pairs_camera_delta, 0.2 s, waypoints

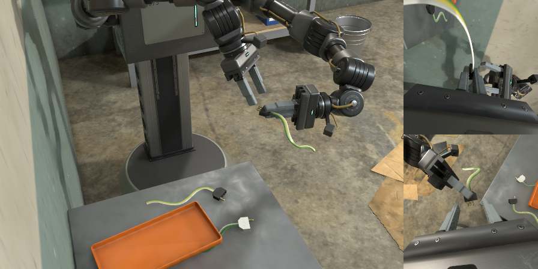R 138 -101 1081, 44 83 34, -47 54 -70, 52. L 173 -60 1096, -99 11 -13, -1 -79 -61, 9. Camera 809, -2 -77 -64

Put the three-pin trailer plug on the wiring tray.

R: position x=+5 y=+9 z=+4 | L: position x=+0 y=+0 z=+0 grip=-9
